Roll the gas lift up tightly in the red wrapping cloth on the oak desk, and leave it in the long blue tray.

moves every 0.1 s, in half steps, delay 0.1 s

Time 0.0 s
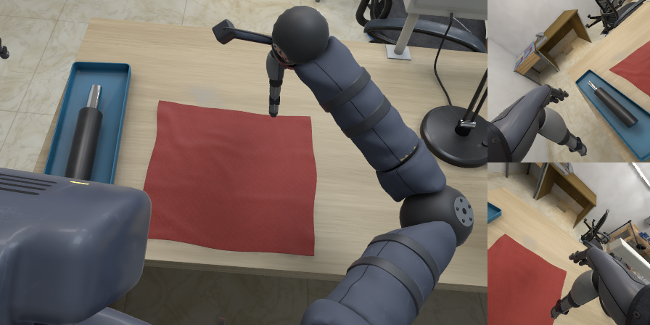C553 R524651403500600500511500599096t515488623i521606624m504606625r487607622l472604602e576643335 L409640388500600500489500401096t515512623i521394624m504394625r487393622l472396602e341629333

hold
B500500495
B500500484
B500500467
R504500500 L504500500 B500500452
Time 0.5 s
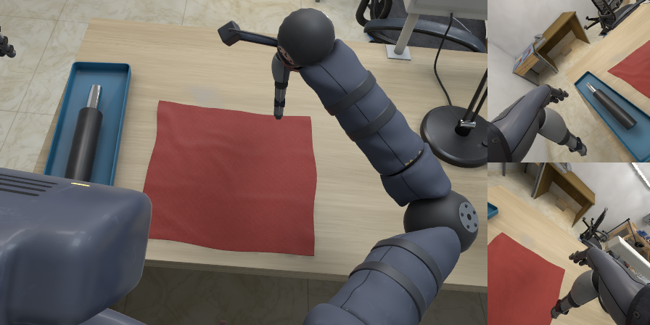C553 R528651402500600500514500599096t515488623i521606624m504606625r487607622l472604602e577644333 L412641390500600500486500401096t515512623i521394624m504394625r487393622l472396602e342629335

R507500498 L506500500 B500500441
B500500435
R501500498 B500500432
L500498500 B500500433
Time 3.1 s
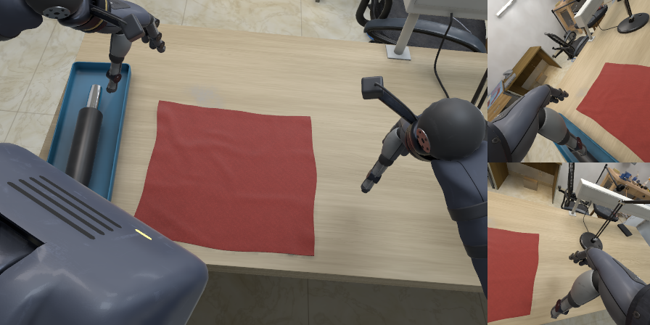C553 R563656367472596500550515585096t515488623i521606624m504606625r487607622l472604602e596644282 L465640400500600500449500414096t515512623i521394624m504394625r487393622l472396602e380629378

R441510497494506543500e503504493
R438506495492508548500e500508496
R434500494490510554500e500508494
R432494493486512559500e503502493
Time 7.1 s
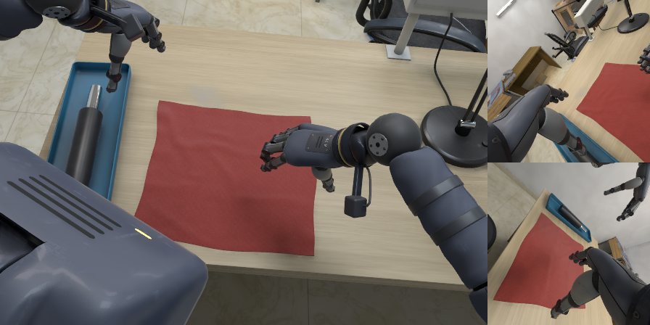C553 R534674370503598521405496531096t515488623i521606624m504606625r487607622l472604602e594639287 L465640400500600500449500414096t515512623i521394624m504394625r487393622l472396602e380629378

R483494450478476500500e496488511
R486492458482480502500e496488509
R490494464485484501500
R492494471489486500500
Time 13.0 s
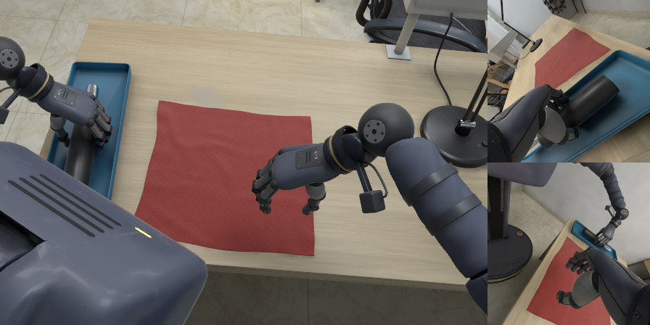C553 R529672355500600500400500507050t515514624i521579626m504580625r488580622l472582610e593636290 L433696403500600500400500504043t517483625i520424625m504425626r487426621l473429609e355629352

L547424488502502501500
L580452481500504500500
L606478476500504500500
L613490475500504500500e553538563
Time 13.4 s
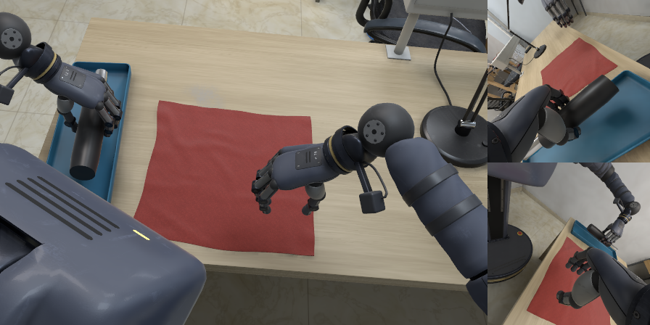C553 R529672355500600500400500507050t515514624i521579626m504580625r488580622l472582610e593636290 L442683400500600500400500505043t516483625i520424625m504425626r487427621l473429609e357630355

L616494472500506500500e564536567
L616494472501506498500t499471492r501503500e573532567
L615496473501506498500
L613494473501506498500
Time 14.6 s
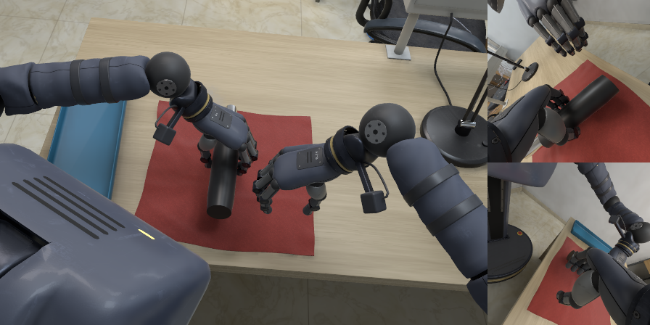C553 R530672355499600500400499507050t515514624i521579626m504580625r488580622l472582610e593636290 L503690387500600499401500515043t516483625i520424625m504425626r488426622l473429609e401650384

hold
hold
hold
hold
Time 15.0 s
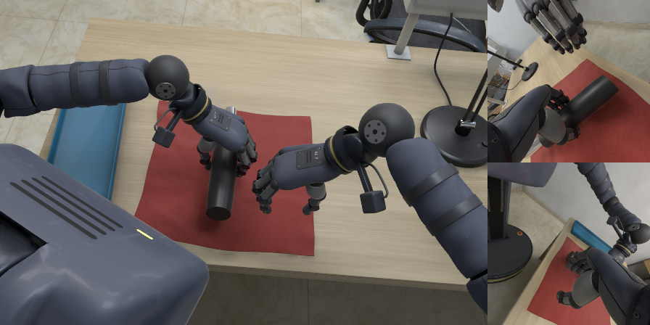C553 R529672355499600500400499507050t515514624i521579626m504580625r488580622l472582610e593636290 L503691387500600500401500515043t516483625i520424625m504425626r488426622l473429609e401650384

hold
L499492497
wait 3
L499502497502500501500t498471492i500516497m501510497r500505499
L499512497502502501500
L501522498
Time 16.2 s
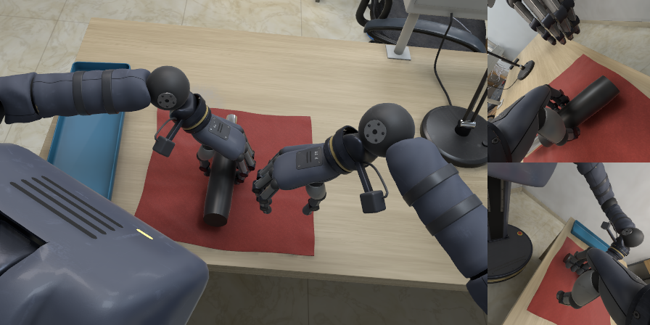C553 R529672355499600500400499507050t515514624i521579626m504580625r488580622l472582610e593636290 L503698387500600500401500516043t515483624i521424625m504425626r487426622l473429609e401653383

Lt500501500i500499500m500499500r500499500l500499500
L498500499500500500500t500502500i500498500m500497500r500497500l500498500
Lt500503500i500497500m500496500r500496500l500496500
Lt499503500i500496500m500495500r500495500l500495500
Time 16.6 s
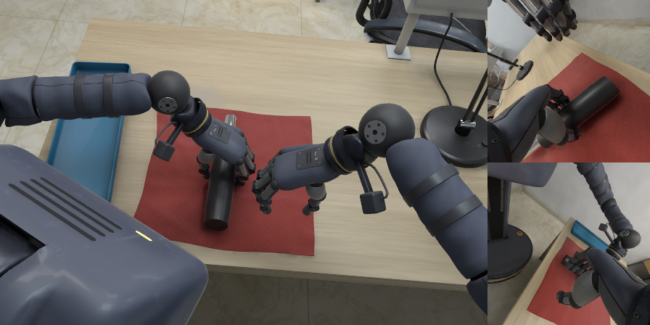C553 R529672355499600500400500507050t515514624i521579626m504580625r488580622l472582610e593636290 L503699387500600501401500517048t515486625i521423625m504424626r487425622l473428609e401654383

Lt500509500i500490500m500491500r500489500l500486500
Lt500507500i500493500r500491500
Lt500504500
hold
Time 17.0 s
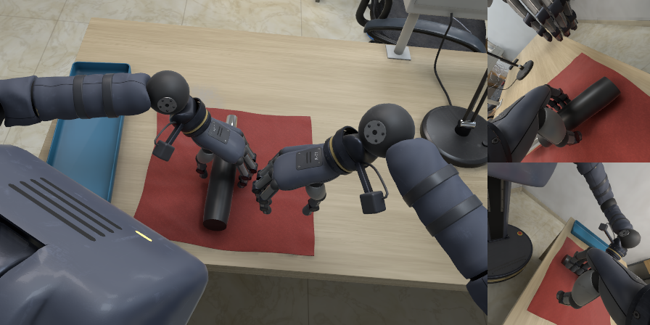C553 R529672355499600500400500507050t515514624i521579626m504580625r488580622l472582610e593636290 L503699387500600501401500517063t515493625i521414626m504415626r487415622l473415609e401654383

Ll500499500
hold
Ll500499500
Ll500499500
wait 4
L502502501
hold
hold
hold
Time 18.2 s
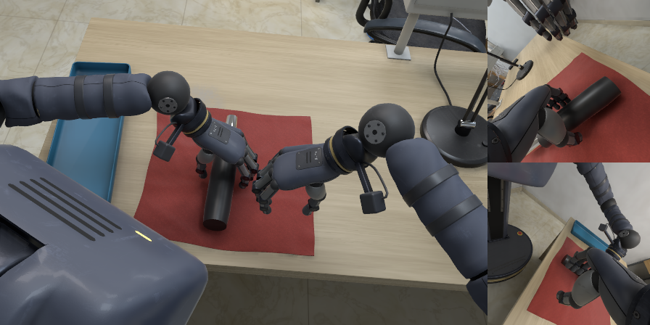C553 R529672355500600500400500507050t515514624i521579626m504580625r488580622l472582610e593636290 L503699387500600501401500517065t515493625i521414625m504414626r487413622l473411609e401654383

Rt500501500i500499500r500495500l500495500 L500482500e499486504
R498500499t500509499i500495499m500497499 L498460499
R485502501t500503500i500497500m500496500r500497500l500499500 L496436505
R467506502t500507500i500496500m500497500r500499500l500498500 L491424514498500499500t500497500i500504500m500504500r500504500l500504500
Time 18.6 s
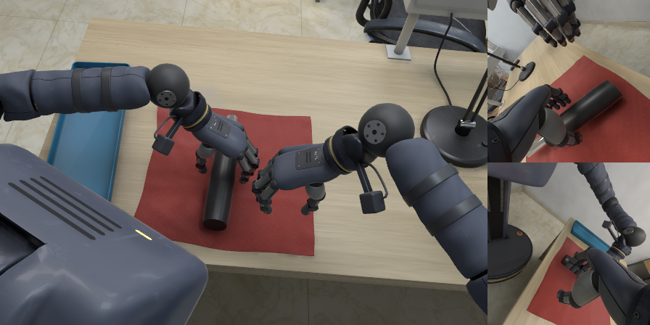C553 R529672355499600500400500507044t515518624i521576625m504578625r488575622l472578610e593636290 L503694387500600501401500517065t515493625i521414625m504414626r487413622l473411609e401652384

R440510505t501516497i500491499m500495499e482498530 L471446547498498499500t500489500i500512500m500512500r500512500l500512500
R417514509499500502500t500502500i500498500m500499500e473500541 L450478579498496499500
R403518512t500496500i500501500m500499500e466502549 L440496595499494497500t500491500i500505500m500506500r500505500l500504500
R397520512 L439502597501494498500t500497500i500502500m500503500r500502500l500502500
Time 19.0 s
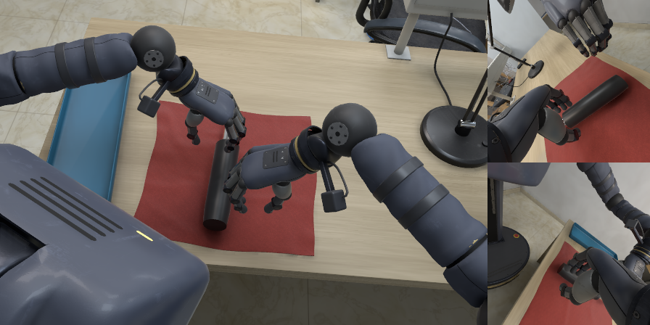C553 R515675356499600499400499507031t516527623i521571625m504574625r488575622l472577610e589636296 L495684399501600500401501515045t515484625i521424626m504424626r487424622l473422609e397647384

R396518509501500503500 L442504596501494498500t500501500i500501500r500501500l500501500
R396518509 L443504594501494498500t500496499i500505499m500503499
R396518509501502503500 L443506594500494500500t500498500i500501500m500500499
R396520509e439504552 L446512591501494498500
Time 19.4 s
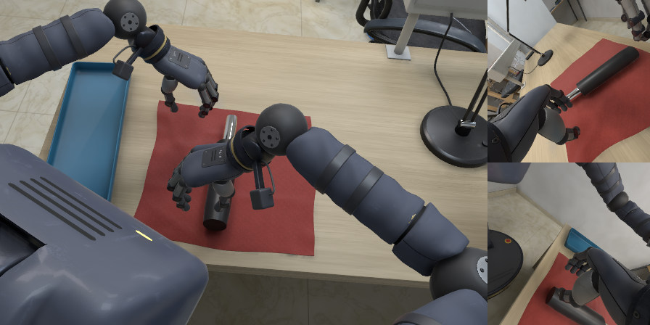C553 R491679359498600499400498507040t515520624i521574625m504574625r488575622l472577610e579638308 L482685420503600500401503510039t515481624i521427625m504427625r487425622l473423609e393646382

R405530508501500503500e442506544 L458532572501496498500m500499500
R420542508 L469552546500496500500
R449554504 L485556522
R476562501 L497542507
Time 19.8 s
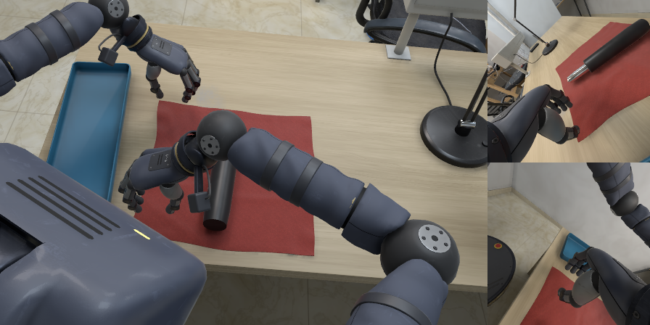C553 R472687361497600500400497507040t515520624i521574625m504574625r488575622l472577610e565640319 L474693434503600499400504507040t515481625i521426626m504426625r487425622l473423609e394648382

R493554502 L503522499
R498540499 Le496496499
R501522498
hold
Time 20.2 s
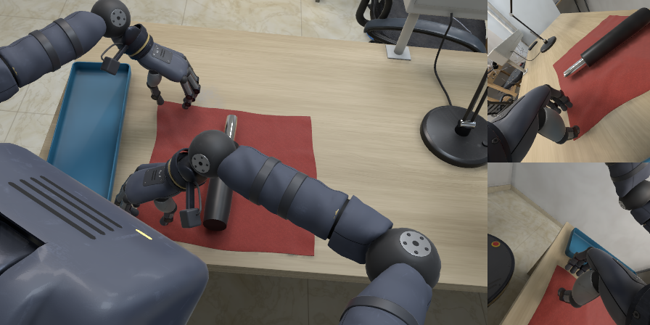C553 R470698361497600500400497507040t515520624i521574625m504574625r488575622l472577610e562647319 L474698434503600499400503507040t515481625i521426626m504426625r487425622l473423609e395650382

L500500500
R500498500
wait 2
R500506500 L500506500
R500512500 L502512501
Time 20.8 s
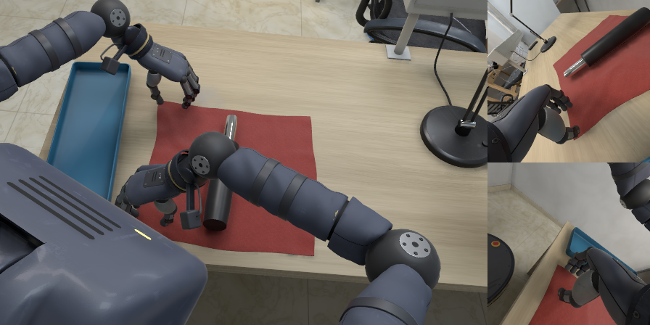C553 R470698361497600500400497507040t515520624i521574625m504574625r488575622l472577610e562647319 L474698434503600500400503507040t515481625i521426626m504426625r487425622l473423609e395650382

R500516500 L502516501
R500514500 L500514500
R500508500 L501508498
hold
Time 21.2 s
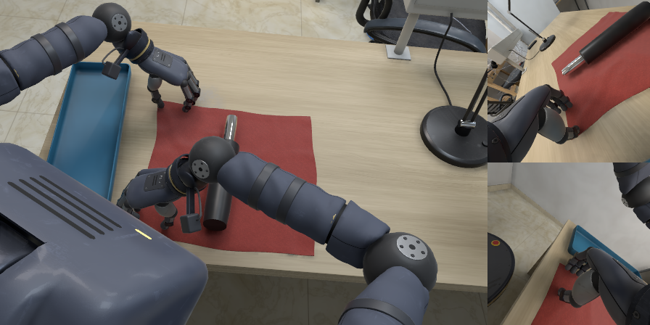C553 R470701361497600500400497507040t515520624i521574625m504574625r488575622l472577610e562649319 L474701434503600500400503507040t515481625i521426626m504426625r487425622l473423609e395651382

hold
L500500500
hold
R500502500 L500502500
hold
R500502500 L501504498
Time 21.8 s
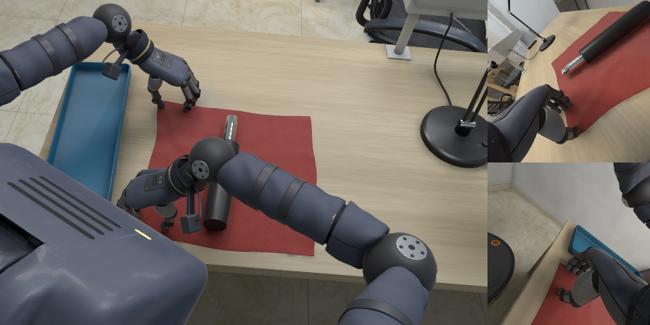C553 R470701361497600500400497507040t515520624i521574625m504574625r488575622l472577610e562649319 L474701434503600500400503507040t515481625i521426626m504426625r487425622l473423609e395651382

R500502500
R500504500 L500502500
R500504500
L500504500
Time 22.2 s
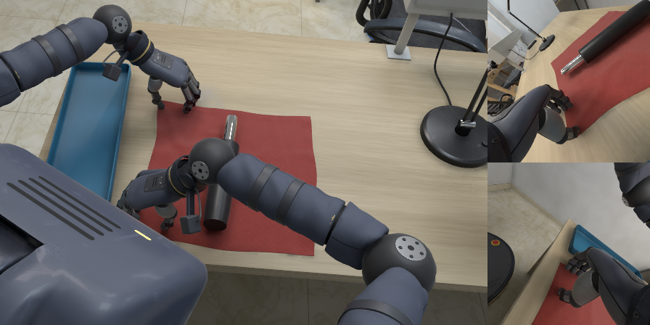C553 R470702361497600500400497507040t515520624i521574625m504574625r488575622l472577610e562650319 L474702434503600500400503507040t514481625i521426626m504426625r487425622l473423609e395652382

hold
Rt500500501 Lt501500499
hold
R500504500
L500502500501500498500
L500504500
Lt501500501
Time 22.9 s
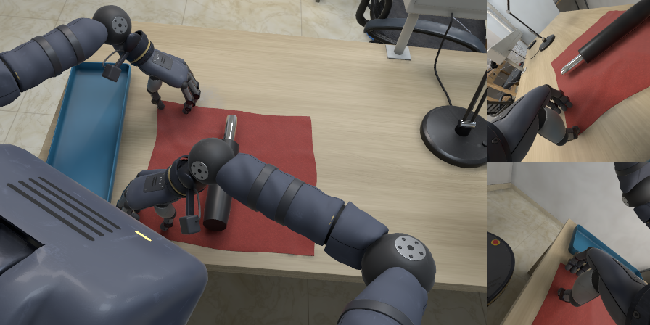C553 R470702361497600500400497507040t515519625i521574625m504574625r488575622l472577610e562650319 L474702434504600500400504507040t515481624i521426626m504426625r487425622l473423609e395652382

Rt500499500
L502506501
hold
L500506500t502500500
R502504501499500502500
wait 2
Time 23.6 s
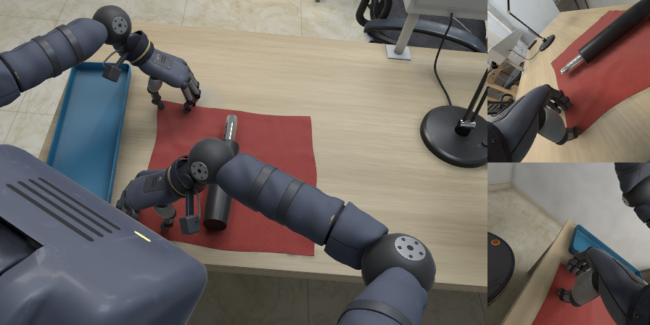C553 R470702361497600500400497507040t515519624i521574625m504574625r488575622l472577610e562650319 L474702434504600500400503507040t515481624i521426626m504426625r487425622l473423609e395652382

Rt500502500i500498500m500497500r500497500l500498500 Lt501497500i500502500m500502500r500503500l500502500
R504506500t500504499m500499500r500494500l500495500 L502506501t501496500i500503500m500501500r500506500l500506500
R506506500t500503500i500497500m500498500r500497500l500498500 L504506500t500497500i500504500m500503500r500504500l500503500
R506504500i500499500m500500501r500496500l500496500 L507506498t500495500i500503500m500504500r500503500l500503500
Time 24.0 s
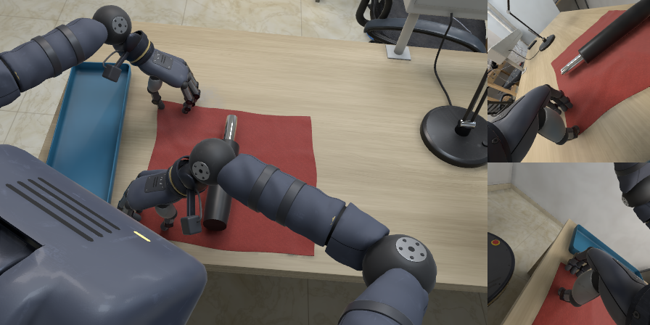C553 R470702361497600500400497507036t515521624i521572625m504573625r488571622l472574610e562650319 L474702434503600500400503507037t515480624i521428626m504427625r487429622l473427609e395652382

R506504500t501506500i500498500m500499500l500497500 L509506499t501497500m500501500r500504500l500504500
R506504500t501510498i500495499m500497499r500496500l500496500 L508506501t501492499i500504499m500501500r500504500
R506506500t501510498i500494499m500496499l500497500 L506504500t501495500i500505500m500504500r500504500l500505500
R506504500t501509498m500496499r500497500l500497500 L506504500i500505500
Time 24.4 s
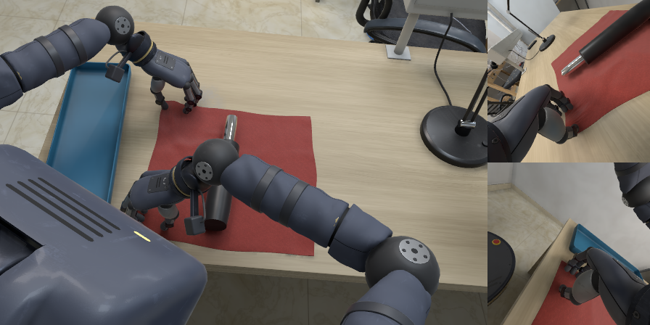C553 R472702361497600500400497507027t515528623i521569625m504571625r488568622l472570610e563650318 L476702434503600500400503507030t515476624i521432625m504429625r487433622l473431609e396652382

R504504500i500497500m500497500 L506504500t500497500i500504500m500504500r500504500l500504500
R504504500t500505499i500498500m500497500r500498500l500497500 L506504500t500496500i500504500m500504500
R504502500i500498500r500498500 L506504500i500505500m500504500r500505500l500505500
R506502500t501504500i500498500m500498500r500497500l500498500 L506504500t500496500m500504500
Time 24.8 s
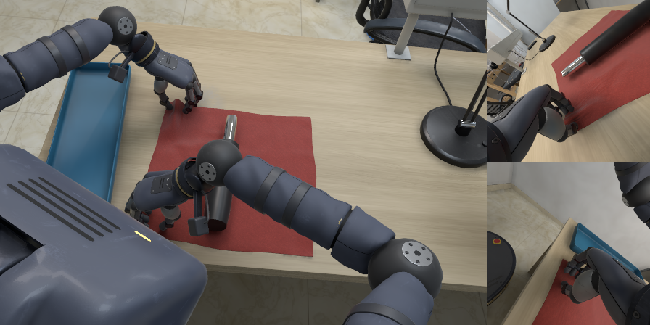C553 R473702361497600500400497507017t515534622i521565624m504567624r488565622l472567610e564650317 L477702434504600500400504507022t514473624i521437625m504435625r487437622l473435609e397652382

R506504500i500498500m500498500l500498500 L506506500t500492500i500505500m500504500r500505500l500505500
R506504500t501503500i500497500m500498500r500498500l500498500 L506506500t501496500m500504500
R507504498t500503500m500497500r500498500l501497500 L506506500t501496500i500505500m500504500r500506500l500505500
R507504498i500497500m500497500r500497500 L506506500t501496500i500505500m500505500r500506500l500505500
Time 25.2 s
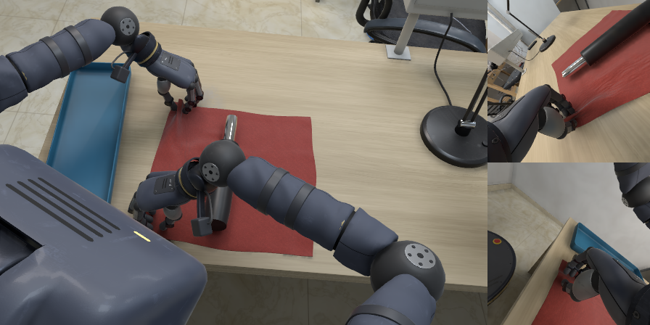C553 R474702361496600500400496507011t516538622i521562624m504565624r488562622l472564610e565651317 L478702434504600500400504507011t514468624i521443625m504440625r487442622l473440609e398652382

R506504500t500502500m500497500l500498500 L506506500i500505500m500504500r500506500l500505500
R504506500t501503500i500497500m500497500r500497500l500498500 L504506500t500495500i500506499m500505500r500506500l500505500
Rt501503499i500497499m500497500l500497500 Lt500495500i500507499m500505500r500506500l500505500
Ri500497499r500498500 Lt500495500m500505500l500505500
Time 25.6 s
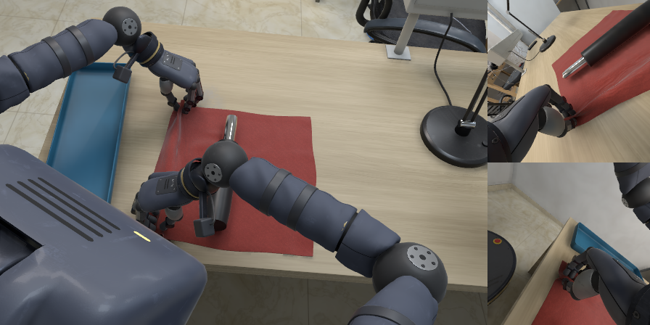C553 R475702360496600500400496507006t515540622i521559624m504562624r488559622l472562610e565651316 L479702434504600500400504507004t515465625i521447626m504445625r487450622l473447609e399652383

Rt500503499i500497499m500498500r500498500l500497500 Lt500499500i500506499m500506500
Lm500506499
Lt501496499i500503499m500502499
Rm500499500 Lt501491498i499504499m500501499
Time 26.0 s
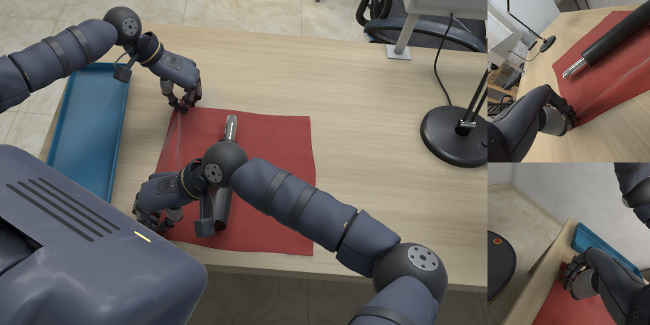C553 R475702360496600500400496507003t515541622i521557624m504559624r488557622l472558610e565651316 L479702434504600500400504507001t514465625i521450625m504449626r487453622l473451609e399652383

R502502501r500499500 L500506500t501486496i499506498m500502498
R504488501t501503499i500498500 L504492500t502484495i499508497m500504498
R511468500 L511474500499500502500
R522448498m500499500 L526452499
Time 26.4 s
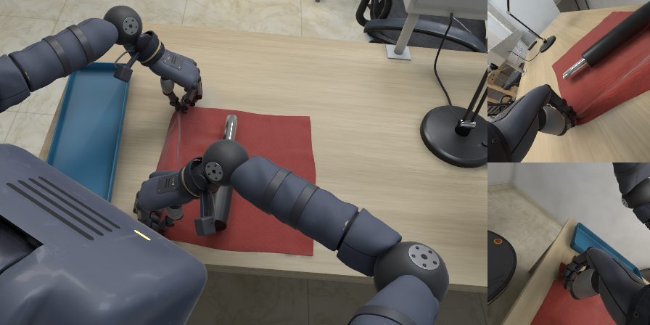C553 R475701361496600500400496507001t515542621i521557624m504559624r488556622l472558610e566650316 L480700434504600500400504507000t515464625i521450626m504449625r487453622l473451609e399652383

R536440497r500499500 L540440496
R551446496t501502500l500499500 L553448497
R562462496 L562462496
R565476497t501503500i500498500e539484470 L566476495
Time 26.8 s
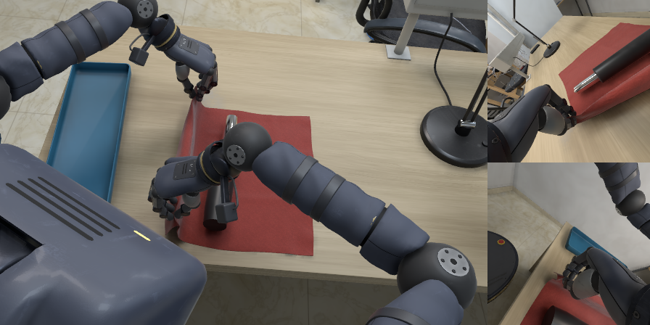C553 R484689360496600500400496507000t515542622i521557624m504558624r488555622l472558610e571645313 L489689433503600500400503507000t515464625i522450626m504449625r487453622l473451609e404649385

R563486496m500499500r500499500e537486469 L563488496
R562496496i500497499m500498500l500499500 L562496496
R560502495t501504499i500496499r500498500l500498500 L557500496
R551504496m500498500 L551504496
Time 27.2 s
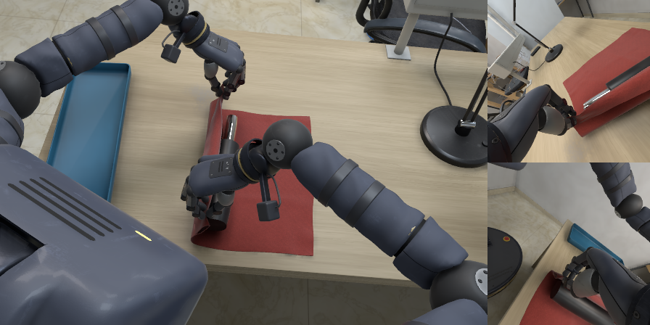C553 R498686359496600500400496507000t516543622i521557624m504557624r488555622l472557610e580643306 L503687432503600500400503507000t515463625i522450626m504449625r487453622l473451609e416648388

R542504497 L542504497e535494503
R531506497i499495499m500498500r500499500 L530504499
R524506499t500505498l500499500 L522506498
R520506497r500499500 L520508497
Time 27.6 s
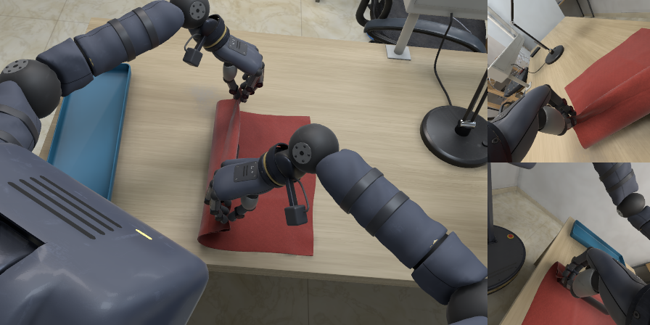C553 R507688358496600500400496507000t516542623i521556625m504556625r488553622l472555610e584644301 L512688432503600500400503507000t515463625i522450626m504449625r487453622l473451609e424647388

R522506498t501506498i500495498m500498499r500499500l500499500 L522506500
R522506498 L522504498
R520504499t501504499 L520504499
R511502500t500495503i500499501m500499501r500496500l500496500 L511502498
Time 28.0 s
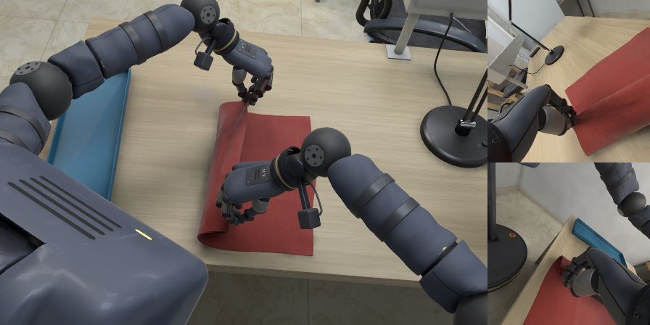C553 R512689358496600500400496507000t515545622i521555624m504554624r488552622l472554610e586645298 L516689431503600500400503507000t515464625i522450626m504449626r487453622l473451609e428647388

Rt500497503i500498501m500498502r500495500l500495500
Rt500499502i500497501m500497501r500499500l501499499
Rt500501500i500499500m499500500 L500500500
R509494499t500506498i500495498m500498499 L504500500
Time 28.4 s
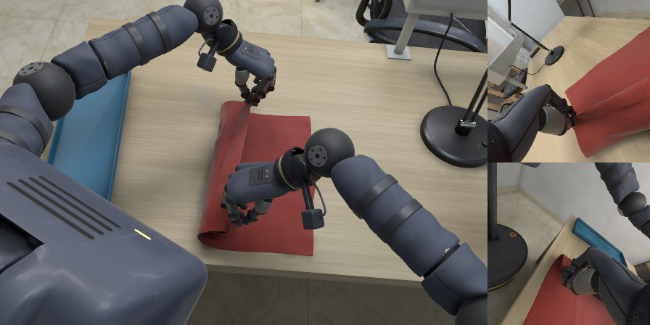C553 R512689358496600500400496507000t515542625i521554626m504552625r488549622l473551609e587645297 L517689431503600500400503507000t515464625i522450626m504449626r487453622l473451609e430647388

R520488499t501511496i499493497m500497499 L511500498
R529480498t501511496 L513500499t501490496i499504498m500499499r500496500l498497501
R534474496t501503499i500497499m500499500 L511500498t500502499i500490502m500489500r499483502l498489501
R541466492500506500500t501497501i500502501m500505501r499505501l498505502 L511498500t500515500i499480500m500479500r498473502l498476501
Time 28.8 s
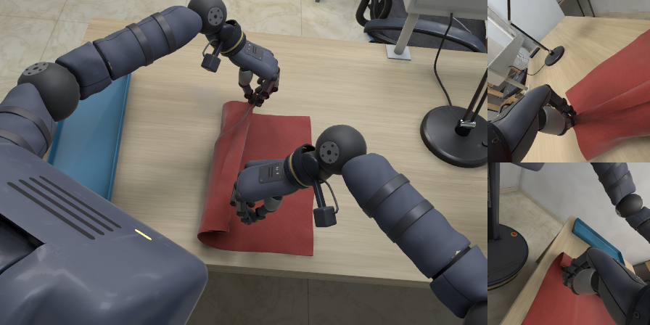C553 R517686358496600500400496507000t514544624i521553625m504551625r488550622l473552609e588644296 L519689431503600500400503507000t515463625i522449626m504448625r487451622l472449610e431647388

R548456486501512498500t500482502i500510501m500514502r499514501l497516503 L513498501t500518500i499478500m501482500r500481500l500477500
R554448482499514497500t500471501i501526501m500526502r499533501l499527501 L520500497m501488500r502492498l501487499
R555444478499516497500t501474501i500526500m500527500r500526499l501526499 L532498495i500492499m500494500r502495498l502494498
R557444479499518497500t500480499i500518499m500518498r501516499l501516499e527464452 L533482498l501497499
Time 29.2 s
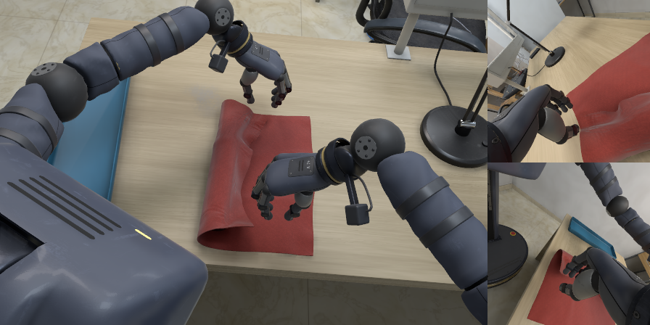C553 R528676355498600500401498516030t515524626i522569627m504570627r486572624l470573611e593639289 L523689430503600500400503507037t515479624i521427626m504428625r487430622l472426610e435647388

R557444479499518497500i499510499m500510498r501508498l502510498e525462452 L527462497t500499500i500501500m499500500r500498500l500499499
R555444480499518497500i500505499 L501454485500500496500t500507500i500494500m500493500r500492500l500492500
R550446481499518497500l501503499 L470456467499500491500t500510500i500490500m500489500r500489500l500489500e431498508
R541454483499514497500r500501500 L438472449499500485500t500510500e386510506
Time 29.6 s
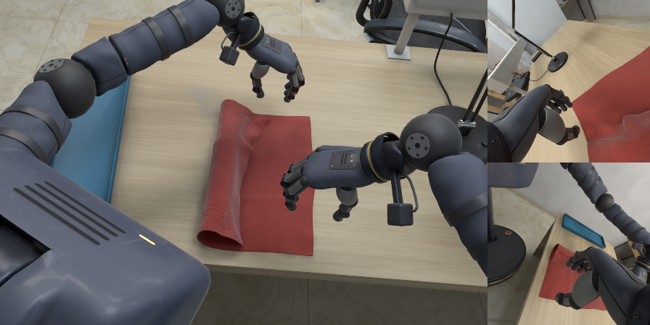C553 R541663350499600500405499530059t515510625i521584626m504584625r487585622l473586609e599632278 L526682428505600500400505507044t515483624i521423626m504423626r488423622l472421609e438645388

R528468487499510497500 L422490436499500480500
R517484496500506500500 L416500429497500480500
R506494500500502500500 L416500429496500481500
L417506425497500480500
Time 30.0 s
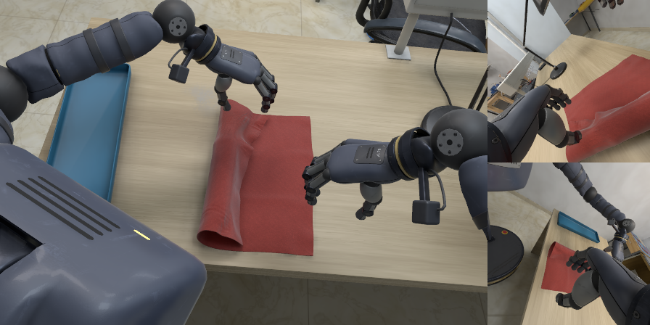C553 R546657348500600500407500536060t515510625i521584625m504584625r487585622l472587609e600628272 L510679414519598500402519507060t515490624i521416625m504415625r488415622l472413609e411649387

L420514424496500477500
L427526427495502474500e387508442
L440538434497502473500e403500441
L456538447498500478500
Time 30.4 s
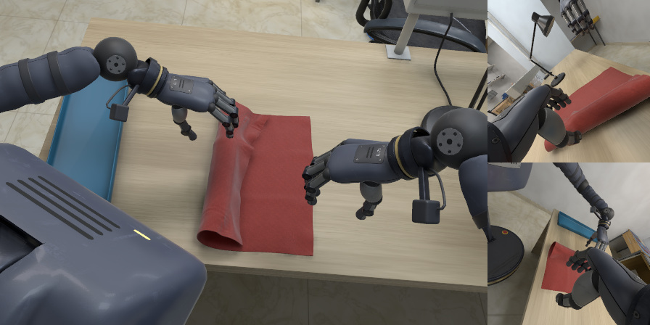C553 R546657348500600500407500536060t515510625i521584625m504584625r487585622l472587609e600628272 L494682398536593498407536507060t515490624i521416625m504415625r488415622l472413609e384652376

L471528463497500486500
L486516482498500493500
L496506494499500497500
hold
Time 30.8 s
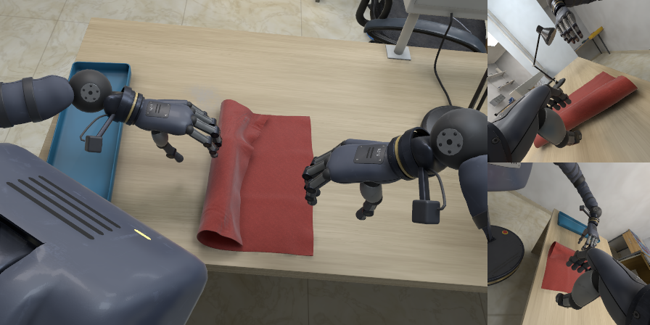C553 R546657348500600500407500536060t515510625i521584625m504584625r487585622l472587609e600628272 L489688391545589497411545506060t515490624i521416625m504415625r488415622l472413609e373652368

hold
hold
Lt508496501i501494500m500499500
Lt534479498i502480497m500488501r499493500l499499500
Lt553454484i503461488m500467499r498475498l496490496
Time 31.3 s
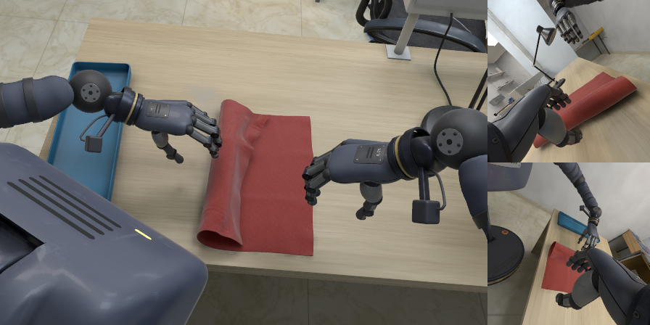C553 R546657348500600500407500536060t515510625i521584625m504584625r487585622l472587609e600628272 L489687391545589497411545506060t519489625i521413626m504415626r488415622l472413609e373652368

Lt547434466i504452477m501447488r496454487l492480491
L500500500t513427454i504465479m501446477r496452479l490472483
Lt489446463i502482485m501465478r497467480l492476482
Lt483471480i501494494
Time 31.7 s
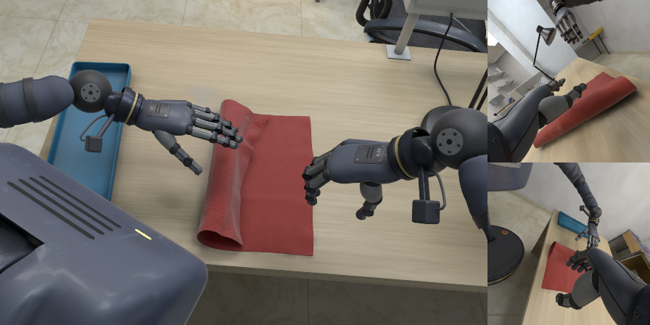C553 R546657348500600500407500536060t515510625i521584625m504584625r487585622l472587609e600628272 L489687391545589497411545506040t572415587i526363604m504356611r484366607l464389597e373652368

Lt489490494i501495494m500495494r499494493
Lt494497499l499496495
L500510500l499497497
L500524500
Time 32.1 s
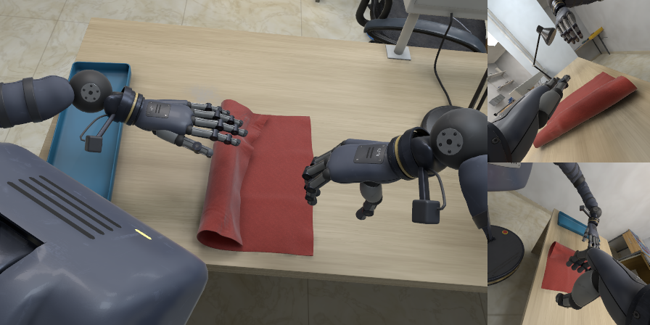C553 R546657348500600500407500536060t515510625i521584625m504584625r487585622l472587609e600628272 L489688391545589497411545506029t556397575i527357597m505347602r483356598l461379586e373652368

L501542498t500499499
L500554500
L500560500
L500562500
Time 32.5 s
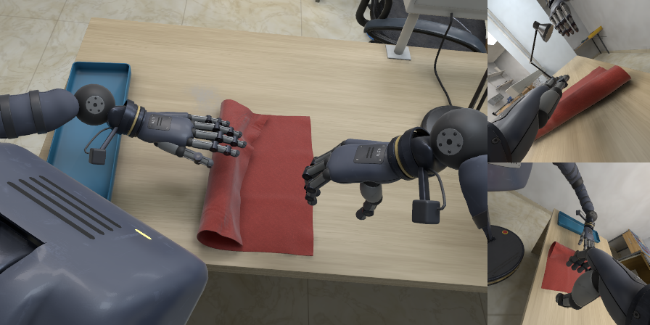C553 R546657348500600500407500536060t515510625i521584625m504584625r487585622l472587609e600628272 L489698391545589497411545506029t556396574i527357597m505347602r482356597l460377585e374656367

L498554499t501500500
L500540500
L511524500
L525508497
